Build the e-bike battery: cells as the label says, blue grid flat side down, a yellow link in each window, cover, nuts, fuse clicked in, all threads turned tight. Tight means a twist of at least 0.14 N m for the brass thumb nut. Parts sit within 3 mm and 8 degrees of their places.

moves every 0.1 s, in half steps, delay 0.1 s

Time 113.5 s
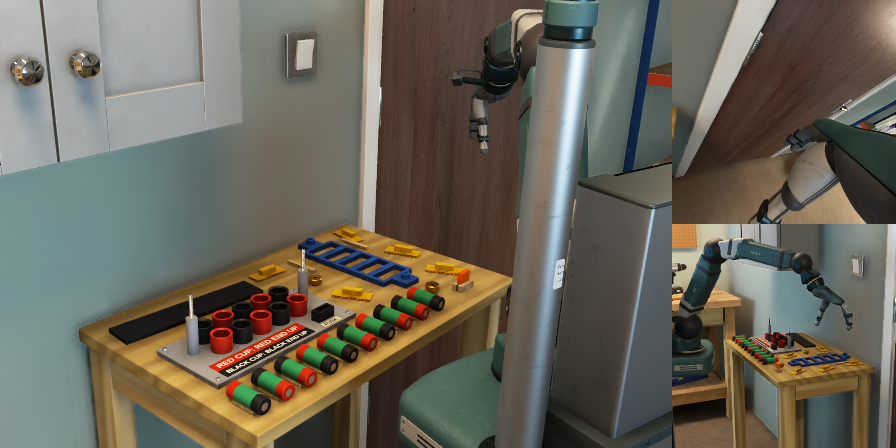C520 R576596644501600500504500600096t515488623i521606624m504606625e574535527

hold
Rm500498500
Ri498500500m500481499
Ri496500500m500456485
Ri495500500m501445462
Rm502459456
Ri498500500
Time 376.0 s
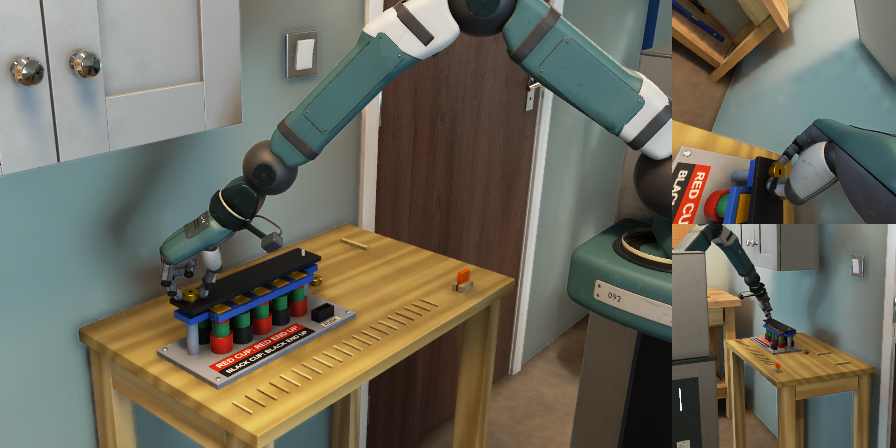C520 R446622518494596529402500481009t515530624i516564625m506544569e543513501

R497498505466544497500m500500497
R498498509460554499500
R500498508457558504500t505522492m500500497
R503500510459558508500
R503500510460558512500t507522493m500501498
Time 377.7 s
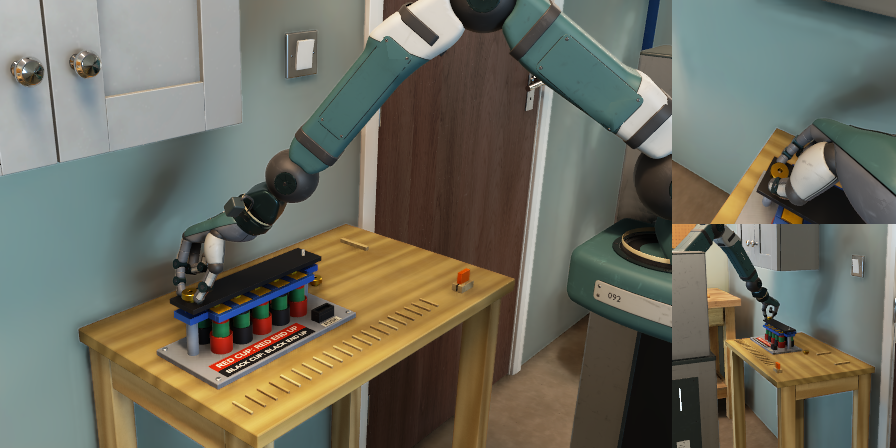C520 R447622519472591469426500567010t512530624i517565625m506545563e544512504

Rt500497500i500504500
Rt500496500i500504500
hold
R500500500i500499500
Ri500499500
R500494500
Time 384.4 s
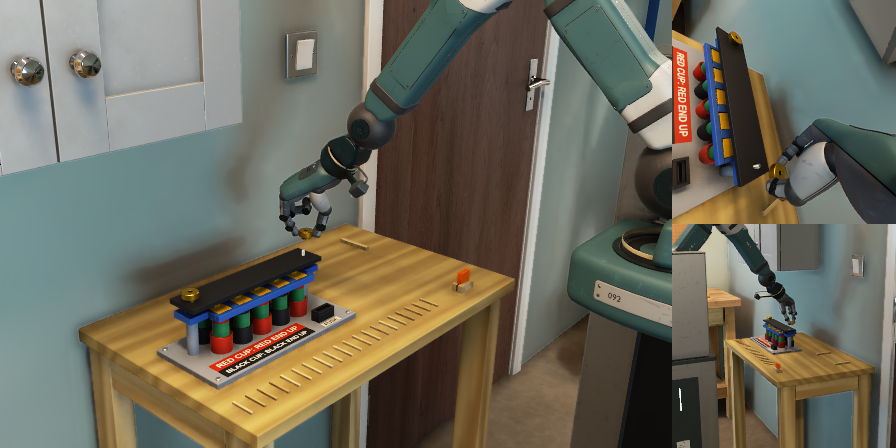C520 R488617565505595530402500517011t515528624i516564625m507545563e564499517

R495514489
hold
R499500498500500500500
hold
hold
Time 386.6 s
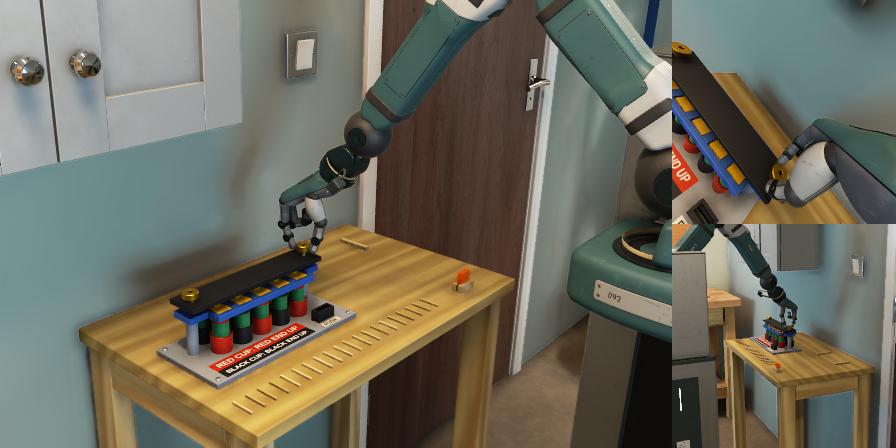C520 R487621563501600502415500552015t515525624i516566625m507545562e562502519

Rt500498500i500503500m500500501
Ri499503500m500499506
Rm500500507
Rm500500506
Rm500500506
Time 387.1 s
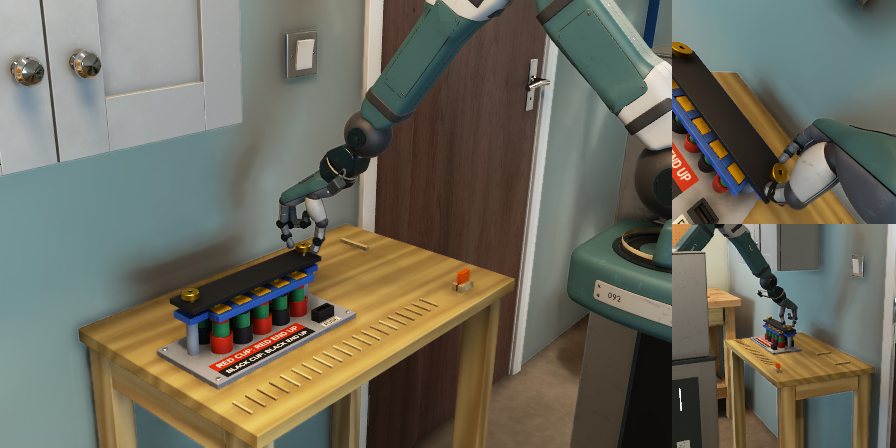C520 R487621563501600502415500552019t515523624i516570625m507544569e562502519

hold
hold
R516500504500502500500m500500502
R531500506500506500500
R537498504
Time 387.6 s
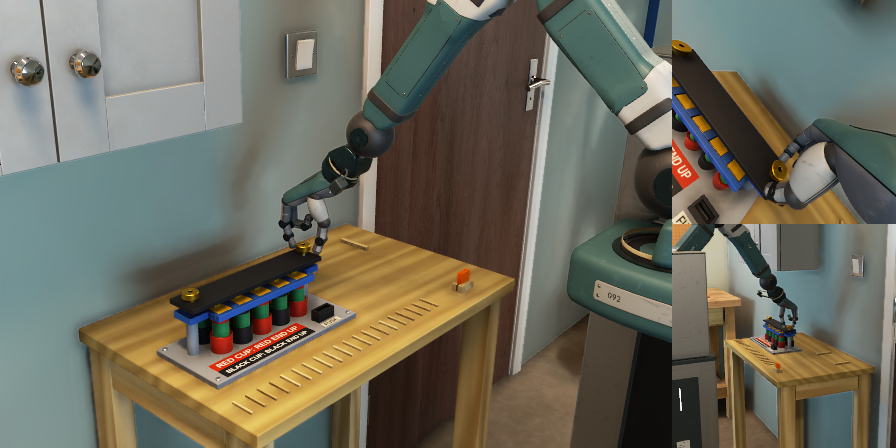C520 R489621564501600502415500553019t515523624i515571625m507544574e562501519

R532500497
R532500489
R528500482i501493499
R518500470i501492499
R502502462500494500500i501493499
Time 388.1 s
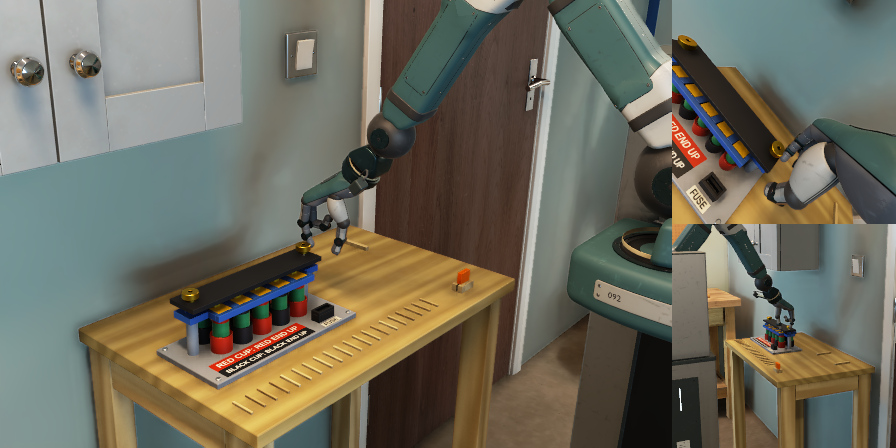C520 R497621561501600502416500555019t515523624i514571625m507544574e566498518

R484500465500492500500i501496500
R472502475499492498500
R466502491i500501501
R468500505500498500500i500502501
R473500514i500504501
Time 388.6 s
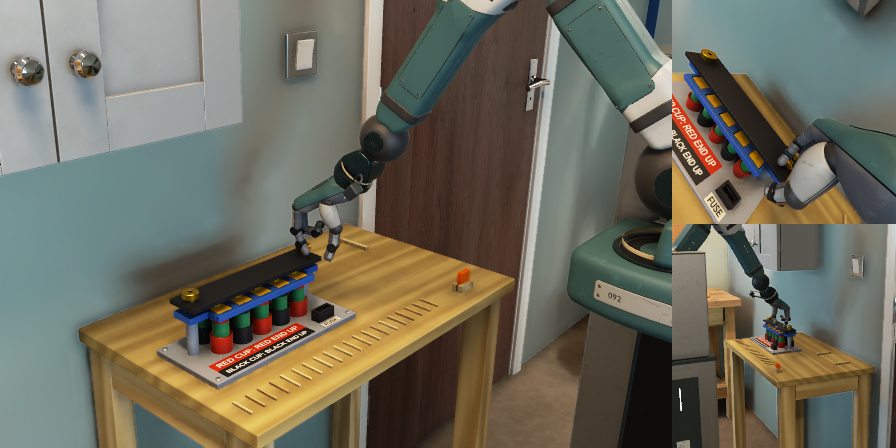C520 R491621557501600501414500550016t515523624i516565625m507544574e564499516

R479500523i499506501
R489500528500504500500i499507500
R502500530500506500500i498507500
R514500527500506500500i498504500
R523500521500506500500
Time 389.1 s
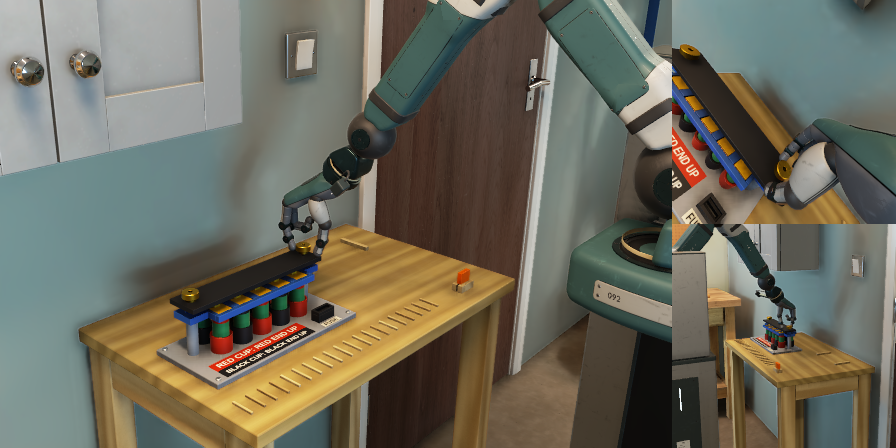C520 R489621563501600501415500552021t515523624i515574626m507544574e563501519

R526500511i499499500
R530500502500504500500i500497500
R531500491i500495500
R528500482500500500500i501494499
R517500472500496500500i502492499
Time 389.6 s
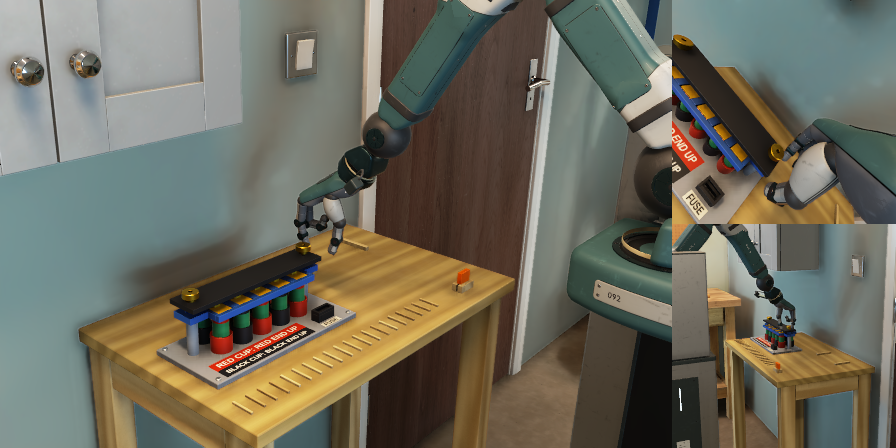C520 R496621563501600502416500555022t515523624i514576626m507544574e566498519

R502502464500494500500i502492499
R484500465500492500500
R471500473500492500500
R466500491
R466502506i500502500
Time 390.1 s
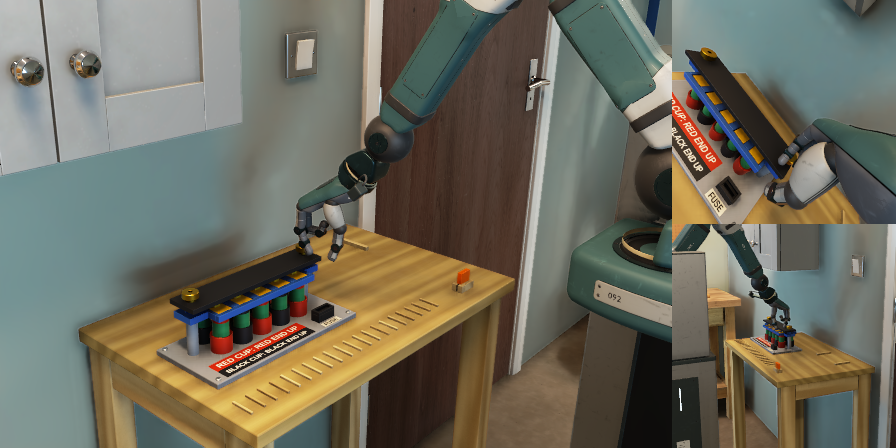C520 R493621556501600502414500551017t515523624i516566625m507544574e564498516

R471500515i500503501
R479500523i499506501
R491500527500504500500i499506501
R504500528i499506501
R515502525500506500500i499503500
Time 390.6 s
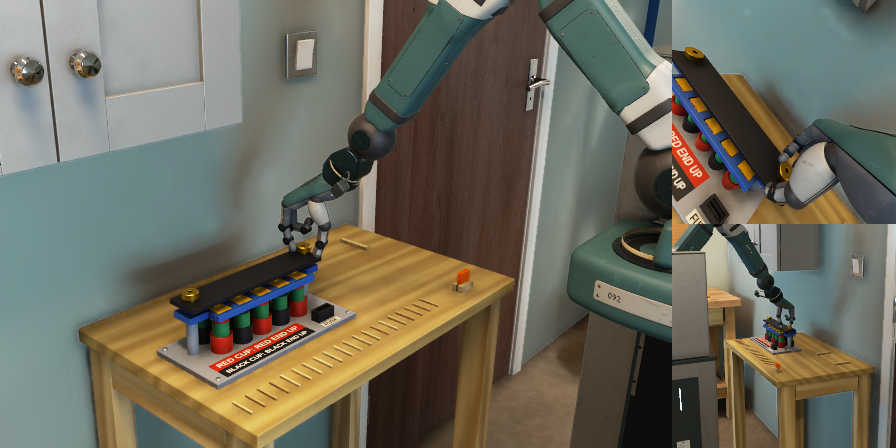C520 R488621561501600502414500552020t515523624i516573626m507544574e562501518

R523502521500506500500
R526500511i499498500
R530500502500504500500
R531500491i500495500
R528500482500500500500i500493499
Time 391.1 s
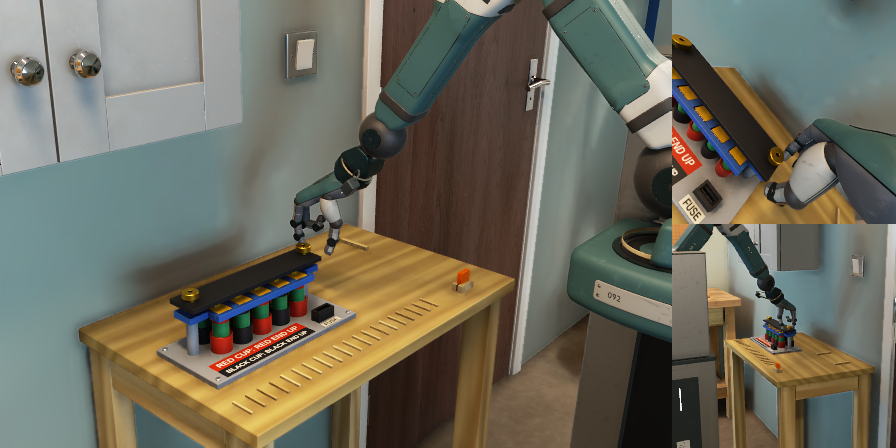C520 R495621564501600502417500555022t515523624i514577626m507544574e565499519

R516500470499496498500i501491499
R502500464500494500500i502491499
R482500466500492500500
R471502473500492500500
R466502491i500501500
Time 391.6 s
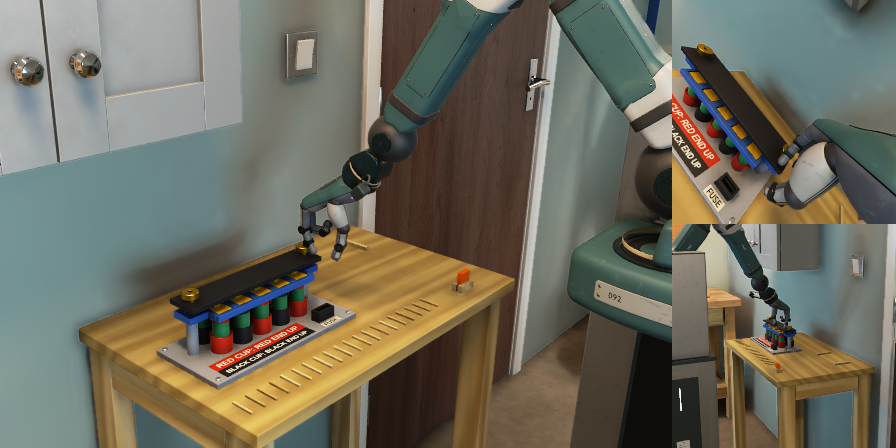C520 R494621557501600502414500551017t515523624i516566625m507544574e565498516

R468500505500498500500i500502500
R473498516i500504500
R479500523i499507501
R485500529500504500500i499508501
R491500534i498508501
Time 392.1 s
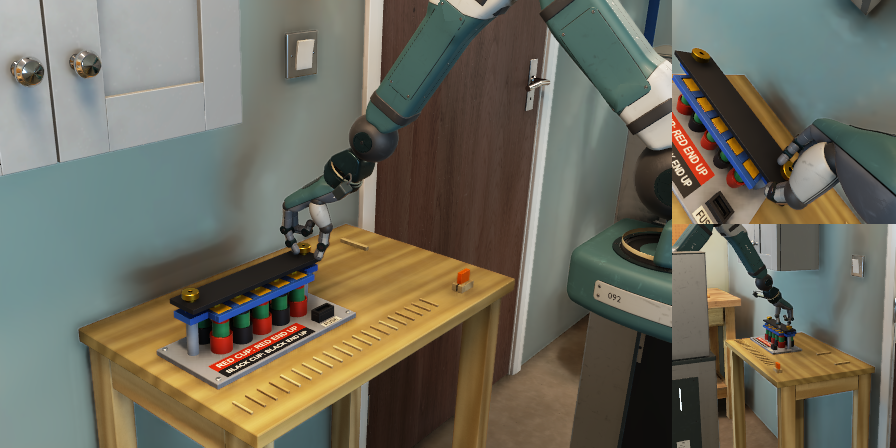C520 R488622560501600502414500551018t515523624i516570625m507544574e562501518

R497500526500504500500
Ri499500500
Ri500498500
hold
R502500501
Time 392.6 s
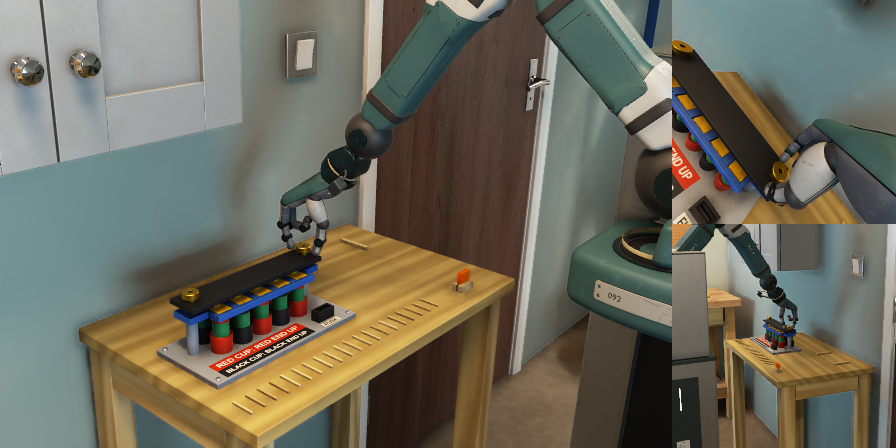C520 R488622563501600501415500552020t515523624i515572625m507544574e562502520

R514500504500502500500i500499500
R527500507500504500500
R532498503500504500500
R532500497500504500500
R530500489i501496500
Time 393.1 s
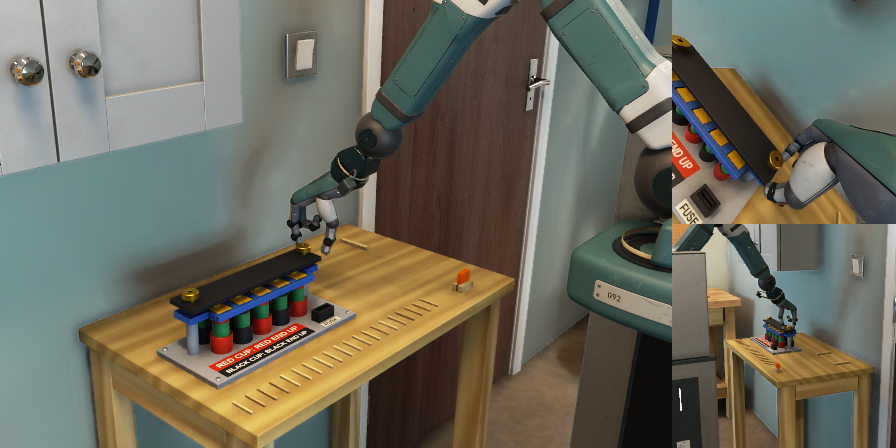C520 R493621564501600502416500555022t515523624i514576626m507544574e564500519

R528500482500500500500i501493499
R516500470500496500500i502492499
R502502462499494498500i502493499
R484502465499492498500i502496500
R471500473500492500500
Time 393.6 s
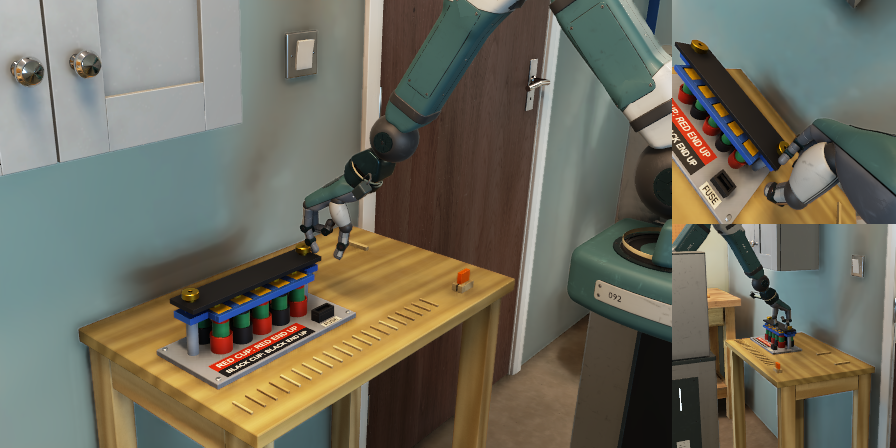C520 R496622558501600501415500552017t515523624i516567625m507544574e566498517

R466500491500494500500i500501500
R468500505i499503500
R473500516500500500500i499504500
R479500523
R491500527500504500500i498506501
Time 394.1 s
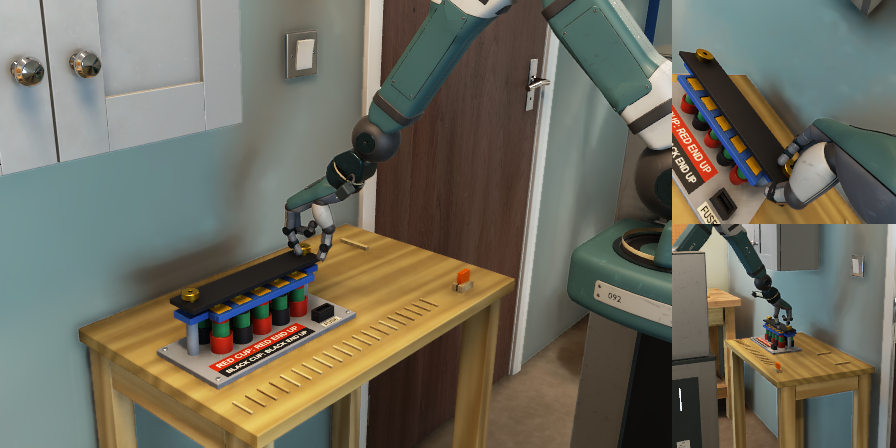C520 R489622559501600502413500550017t515523624i516567625m507544574e562500517

R502500530500506500500i498506501
R514500527500506500500
R523500521500506500500
R532500516500506500500
R536500510500506500500i500497500
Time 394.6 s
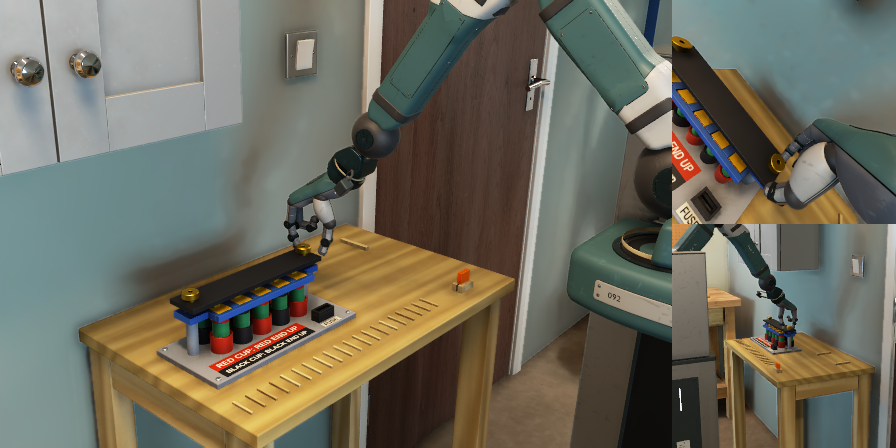C520 R492622564501600501416500554021t515523624i514575626m507544574e564500520

R536500494i500496500
R527500478500500500500
R511500466500496500500i500498500
R494500464500492500500i501499500
R480500466500490500500
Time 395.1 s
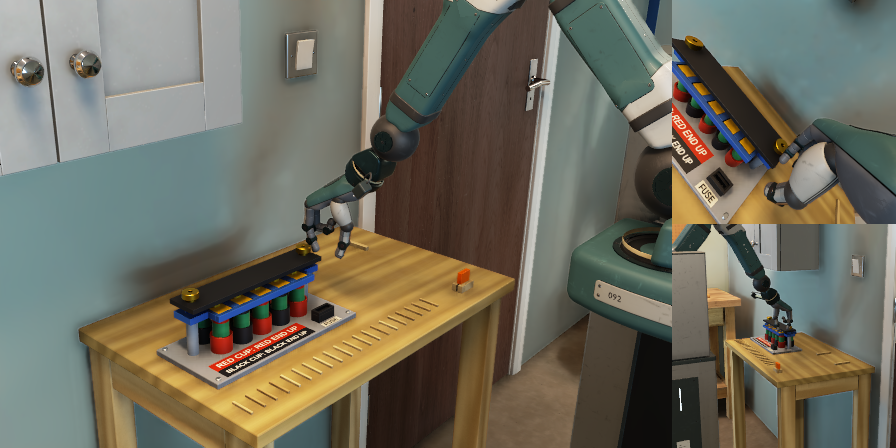C520 R497622559501600501416500554018t515523624i514569625m507544574e566498517

R468500470500492500500i501502500
R462502482500492500500
R460500497i500503500
R466500514i500501500
R477500527500504500500
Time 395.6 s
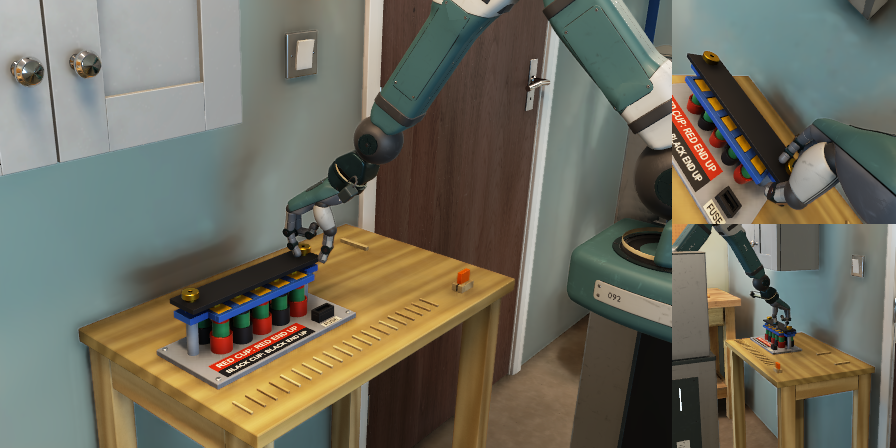C520 R489622557501600502413500549020t515523624i516572625m507544574e562500517

R495500533500506500500i500499500
R511500530500506500500
R520498526500506500500
R521500521500506500500i499499500
R516500514
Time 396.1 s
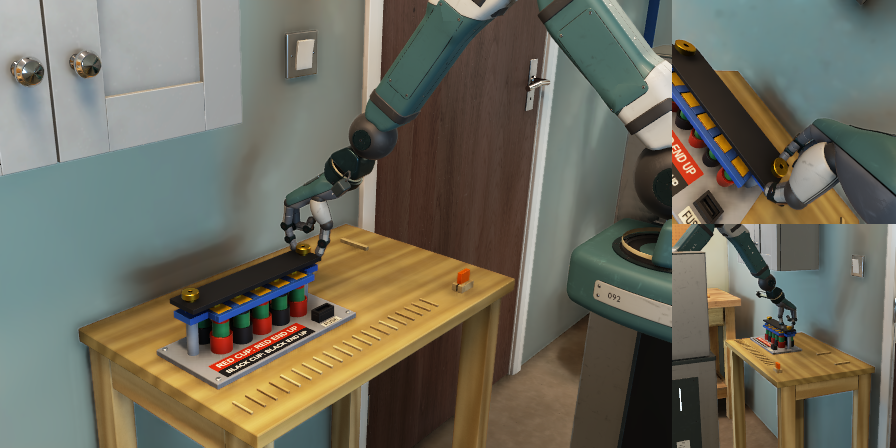C520 R490622564501600501415500553021t515523624i515574626m507544574e563501520

Ri499496499
Ri500495499
hold
Ri501495499
R504500501
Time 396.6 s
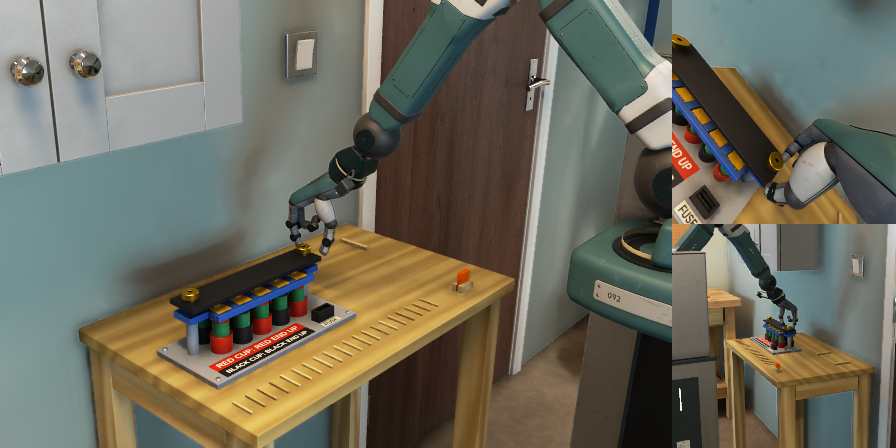C520 R491622565501600501416500554020t515523624i514573625m507544574e563501520

R518500503500504500500i501495499
R530498504i501495500
R535498490i501495500
R526500474i500498500
R509500464500496500500i500502500
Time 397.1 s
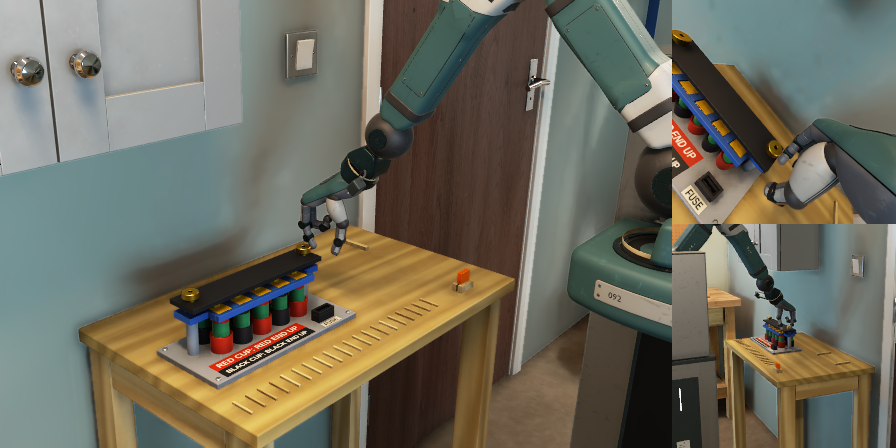C520 R497622563501600501417500555018t515523624i516568625m507544574e566498519

R493500462500492500500
R480500466500492500500i500503500
R471502471500492500500i499504501
R462502484500494500500i499504501
R460500499500496500500
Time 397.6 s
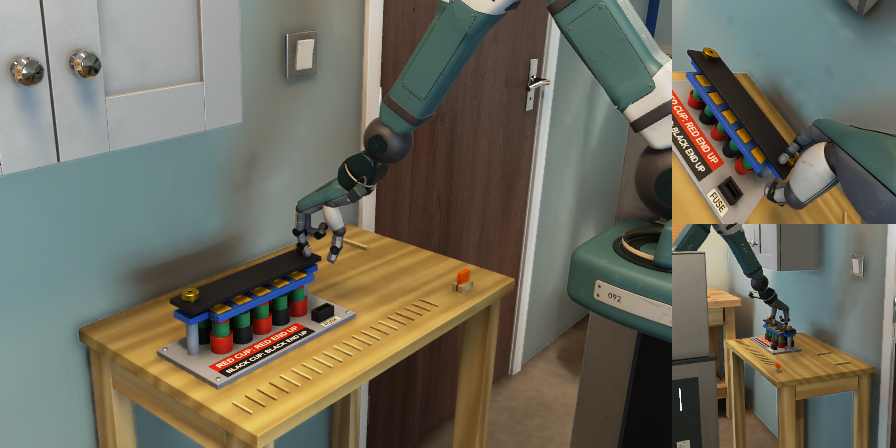C520 R492622555501600502413500550019t515523624i515571626m507544574e564499516

R467500516i500501500
R479500529500502500500i500499500
R497500534500506500500
R513498530500508500500
R520498526
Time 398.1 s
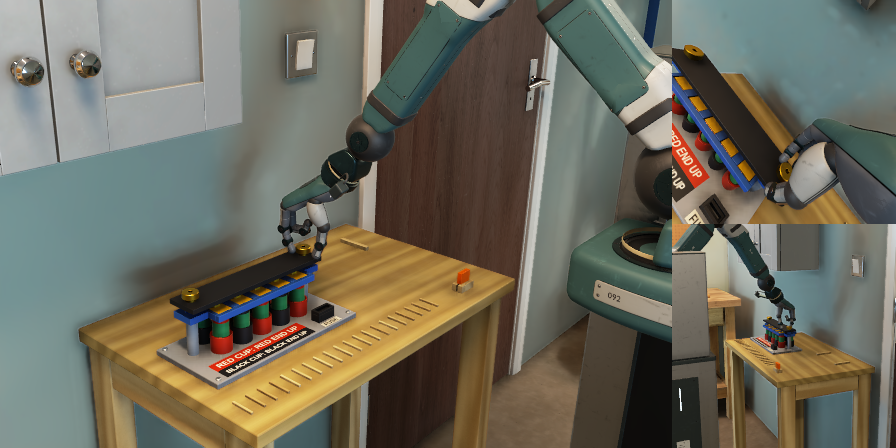C520 R488622562501600501415500552020t515523624i515572626m507544574e562501519

R525500522500506500500
R532500518500506500500i500496499
R538500508500506500500
R535500492i501495499
R526500476500498500500
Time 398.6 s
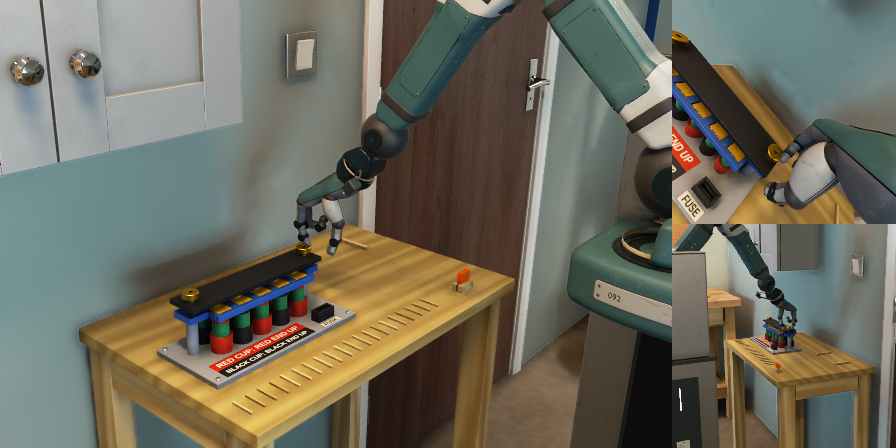C520 R496622564501600501417500556019t515523624i515570625m507544574e565499520

R509500466500494500500i501500500
R493500462500492500500i500501500
R480500466500492500500i499503500
R469500471500492500500
R462500484500494500500i499504501
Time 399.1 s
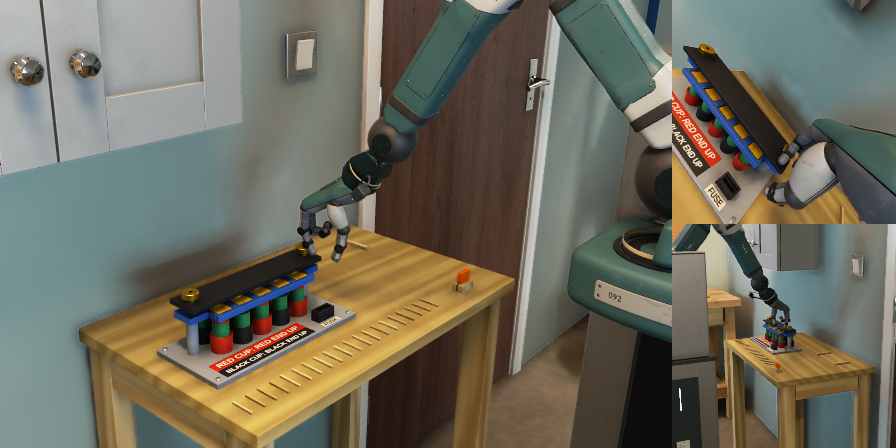C520 R494622556501600502414500551018t515523624i515569625m507544574e565498516

R458502499500496500500i500504501
R463502523500500500500i500501500
R473502537500504500500i500499500
R495500526
R513500509500502500500i500499500
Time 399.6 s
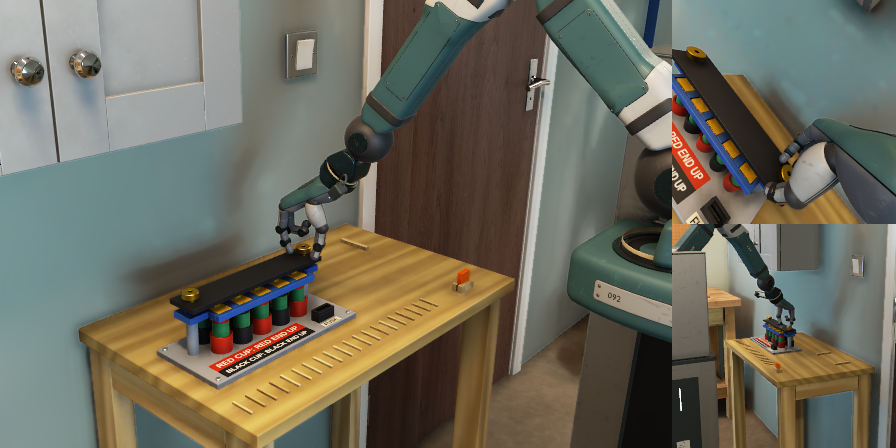C520 R487622561501600501414500551019t515523624i515571625m507544574e561502519

R517498501500502500500
R510500507500504500500
R510500514
R513500517500504500500i500496499
Ri500495499
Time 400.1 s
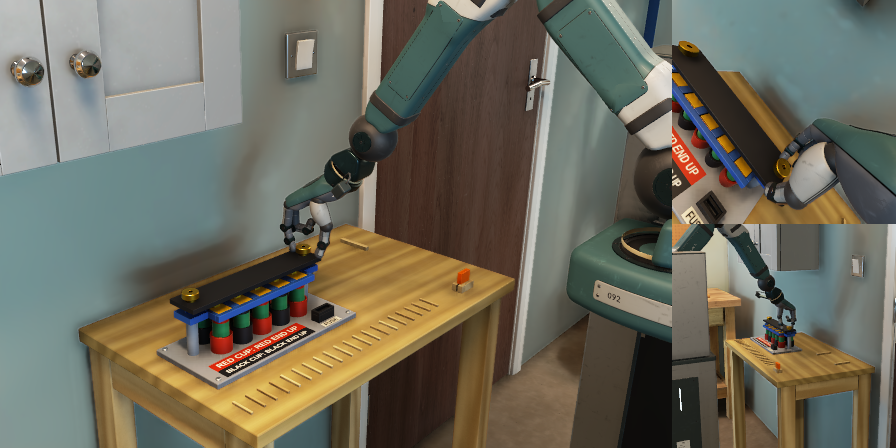C520 R489622562501600502415500553021t515523624i515575626m507544574e562501519

R508500506i500493499
hold
Ri500492499
R502500501i500496499
R495500504502498499500t501506499i501492499m500500499
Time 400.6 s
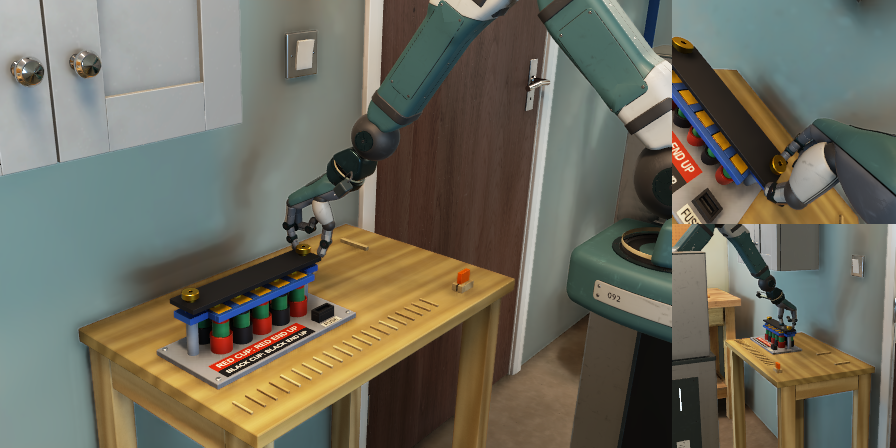C520 R490622563501600502415500553021t515523624i515574625m507544574e563501520

R487500504506492498500t502514497i502484497m500500497
R485500500515478494500t502522494i503478494
R490500495524464491500m500500497
R493500491532454489500t499492502i499504501m499500502
R493500490534452488500t500491502i499505501
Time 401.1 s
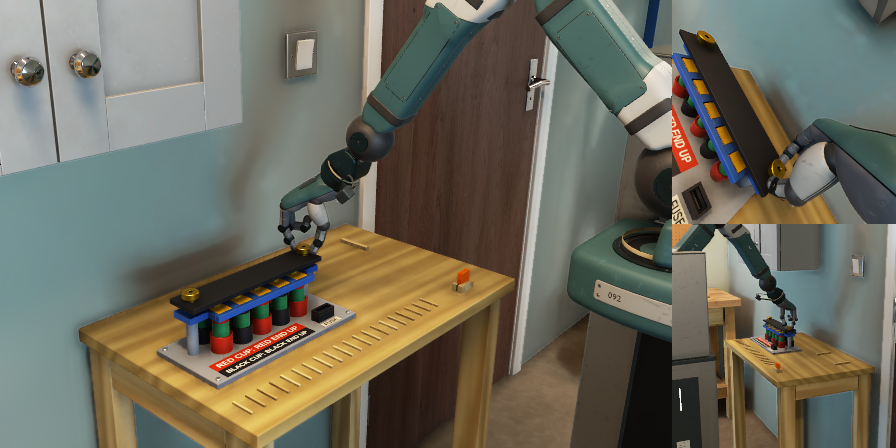C520 R488622564505598518405499533010t515530623i516566624m507544571e561502519

R495500489527462492500t500490502i499506502
R498500492517476495500t500498501i499498501
R499500498508488498500t500502500i500495500m500500501
Ri500492499
R500500500500500500500i501492499
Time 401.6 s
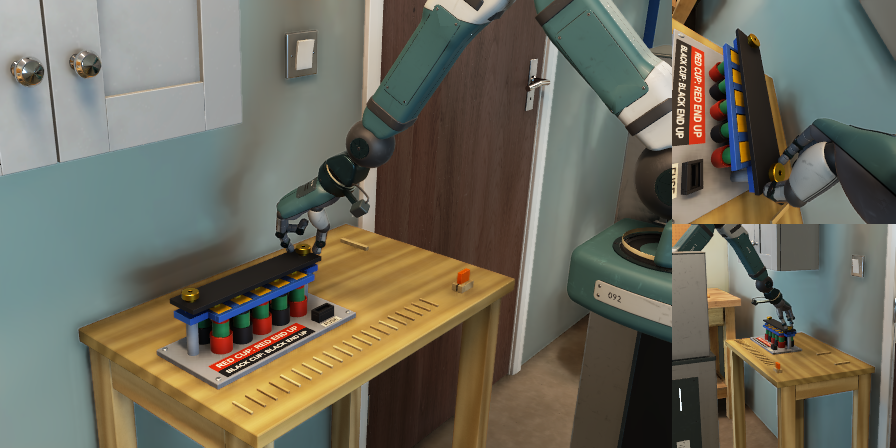C520 R487622563504594532401500513016t515524625i515566626m506544574e560502518

R500500500
Rt500506499
Rt501514497i502488496m500500497
Rt502522493i503480492
R500500500498502501500t502523493i504478491m500500497
R501498502488514503500t502523492i504477491m500500497
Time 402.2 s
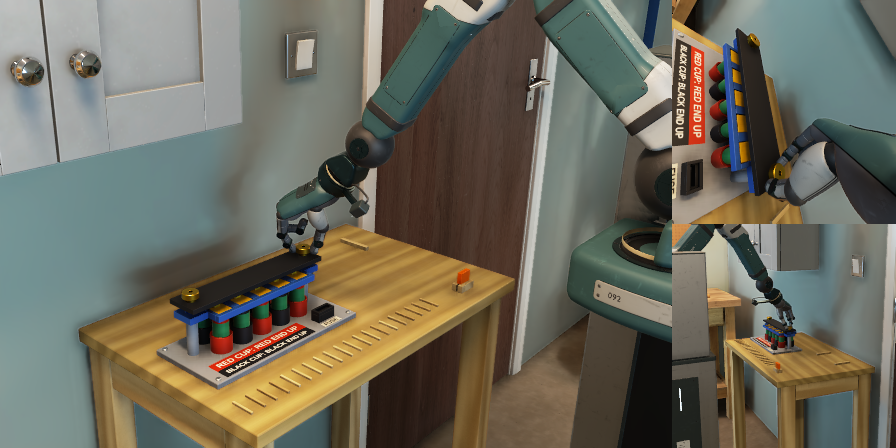C520 R487622563504595532401500514010t516527624i516562625m506544572e560502518

R501498504476530505500m500500497
R500498506467544509500m500500497
R502500506462552513500m500500497
R504500505463556517500
R504498507464558521500t507522493m500500497
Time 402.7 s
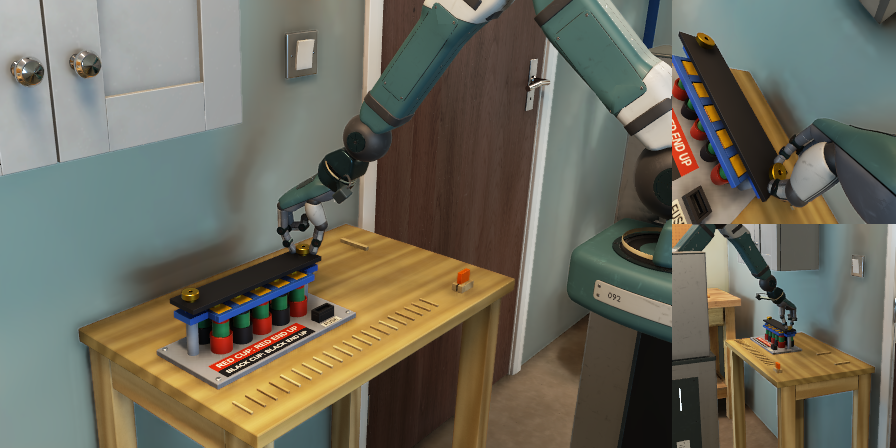C520 R487622564501600504413499550009t511529624i521561625m506544567e561502520

R506500507465558524500
R507500504468558528500t511522493m500500497
R507500504471554531500
R509500502476548532500
R507500502484534525500t512521493i498477490m500501499
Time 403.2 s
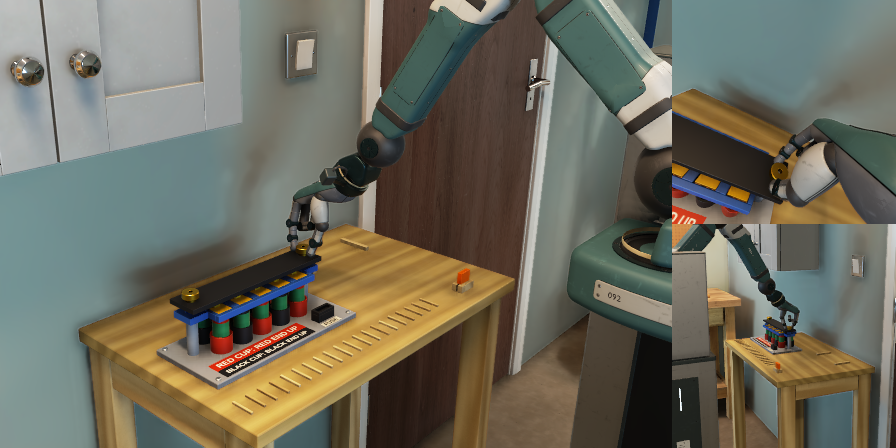C520 R487622564476596483444500583008t511529623i521562626m506544564e562502521

R504500501490522517500
Rt514521493i500477490
R504500501499504502500i504479492
hold
hold
Rt510515496i502484495
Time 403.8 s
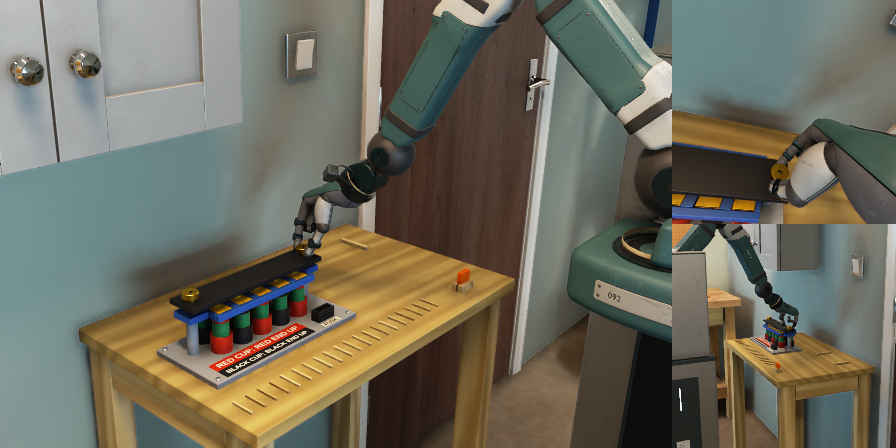C520 R487622564464591482455500589010t512529623i517563626m506545563e562502521

R502496501t502504499i499495499
R502480499t499499500i499501500
R503464497t499497500i499503500
R509462481502496501500t500495500i500505499m500500501
R515478458504492501500t502501500i500500499m500500502
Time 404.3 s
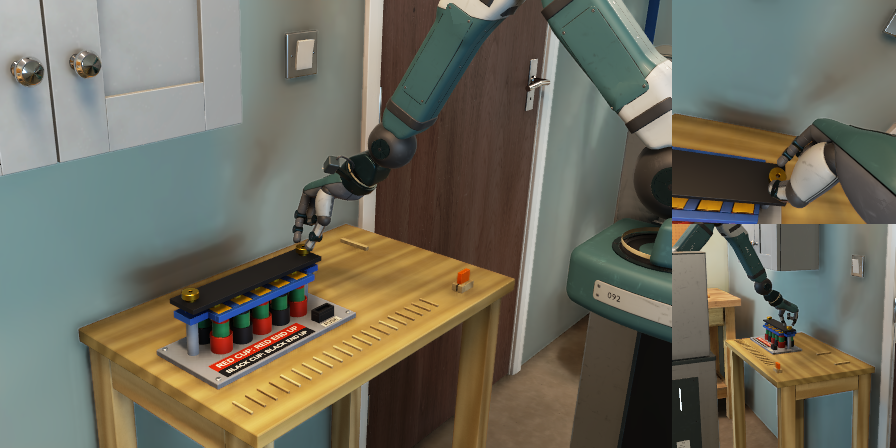C520 R488617562463591482454500589014t511526623i515566626m506545563e566499519

R520492432505488503500t503503501i500498500m500499507
R528498409507482504500t503504501m500498508
R534500393510478505500m500500505
R534500386510476505500m500501504
R533502384508474506500t501500500m500500502
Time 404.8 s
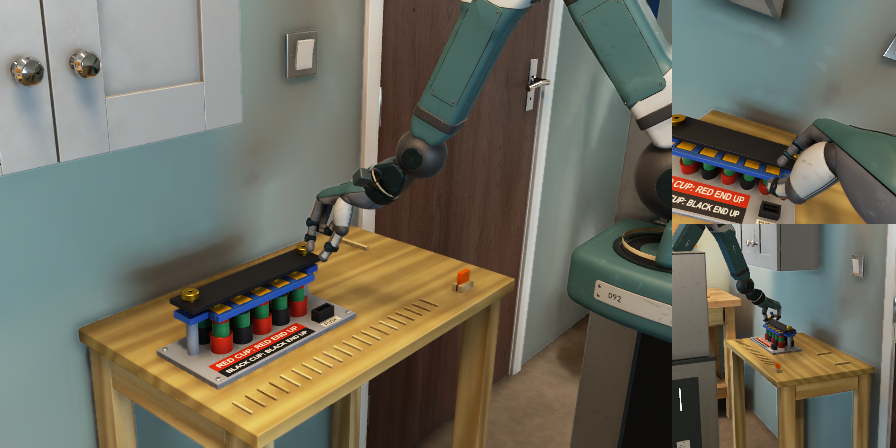C520 R496616540463591483441491580010t514529624i516565626m506544571e570493510

R532506385507474504500m500500502
R528524401505476505500m500500502
R520546424505482505500
R510568455503488503500
R502578479
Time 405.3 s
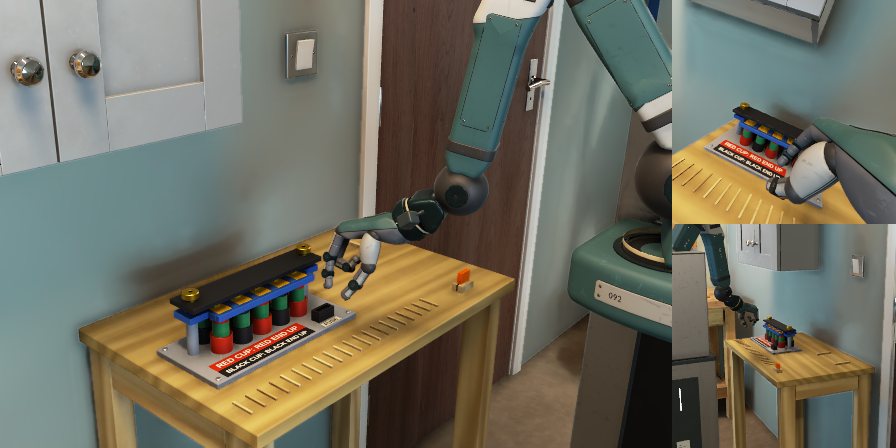C520 R502624519462591482428484568010t515529624i516565626m506544574e563496505

R500566492500498500500
R499544496
R499518498
R500506500
hold
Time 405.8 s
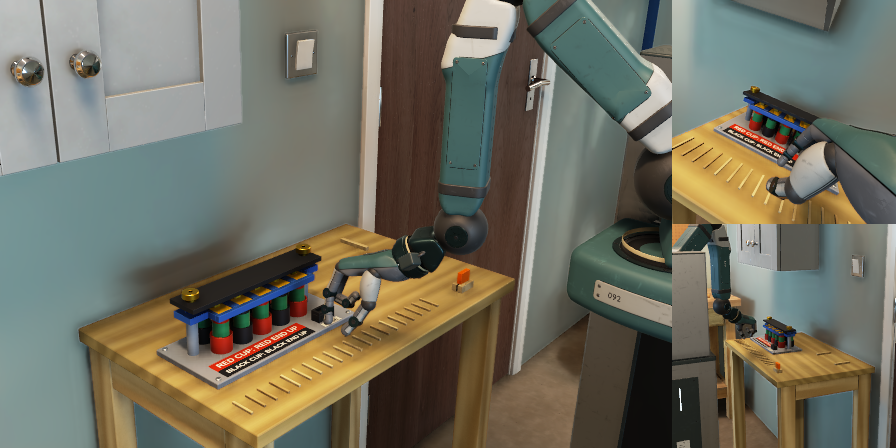C520 R502634518462591481428484567010t515529624i516565626m506544574e553504508

hold
hold
B495500500
B485500500
B473500500
B463500499
